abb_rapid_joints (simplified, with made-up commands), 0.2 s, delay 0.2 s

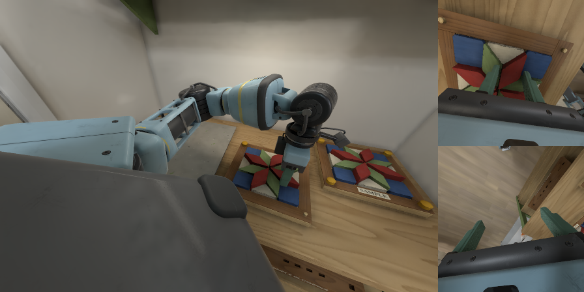R joints 158 35 -86 108 -56 102 -102, 412 -132 1062, 0 0 -100, 0 100 0, 110. L joints 118 58 -72 119 -87 102 16, 458 270 872, 1 0 -100, -71 -70 0, 45. Torso joints 289. Base. Head 68 39. Camera 181 80 1201, 29 72 -63, 93 -37 0
T_ROB_R: MoveAbsJ [158.0,34.6,-86.1,107.5,-56.0,102.4,-102.2], v10, fine, tool0;
T_ROB_R: g_MoveTo 110.0;
T_ROB_L: MoveAbsJ [118.3,57.7,-72.2,118.8,-87.0,102.2,15.6], v10, fine, tool0;
T_ROB_L: g_MoveTo 45.0;
Set_torso [289.4];
Set_base [0.0,0.0,0.0];
Set_head [68.2,38.8];

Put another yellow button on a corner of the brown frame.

T_ROB_R: MoveAbsJ [158.1,34.5,-86.1,107.5,-55.9,102.4,-102.1], v10, fine, tool0;
T_ROB_L: MoveAbsJ [119.2,65.3,-69.3,121.2,-83.8,104.3,12.8], v200, fine, tool0;
Set_head [68.1,38.8];
